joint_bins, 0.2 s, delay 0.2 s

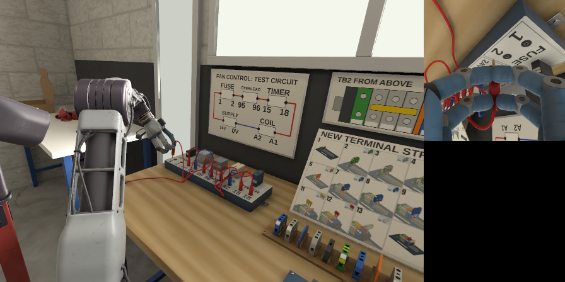R joints -53 29 74 -37 86 19, 786 377 907, 40 -46 -79, 77 64 2, 0, tips 18 -7 130, 18 4 131, -18 9 130, -18 -9 130. Torso joints 128. Base. Camera 247 -312 1246, 72 62 -32, 66 -75 5

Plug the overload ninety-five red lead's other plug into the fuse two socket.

130 130 126 128 127 127 0 128 129 127 128 127 127 128 127 127 128 130 126 128 128 128 128
